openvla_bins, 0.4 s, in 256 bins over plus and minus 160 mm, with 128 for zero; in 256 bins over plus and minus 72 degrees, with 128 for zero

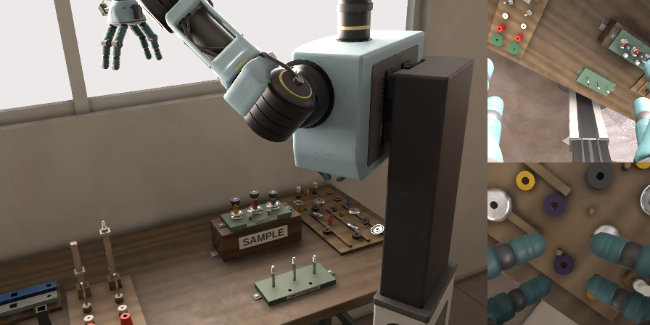R 310 70 1609, -12 99 8, -88 -14 46, 27, tips 19 -22 109, 19 21 109, -19 21 109, -19 -21 109. L -264 -246 1102, 5 93 37, 59 -33 73, 112, tips 19 66 131, 19 -66 131, -19 -66 131, -19 66 131. Base. Camera 777, -5 -93 -37

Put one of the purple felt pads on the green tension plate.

136 159 143 128 126 127 62 128 128 128 128 128 128 128 128 128 128 128 128 128 128 128 128 128 128 255 128 128 128 128 128 128 128 128 128 128 128 128 128 128 128
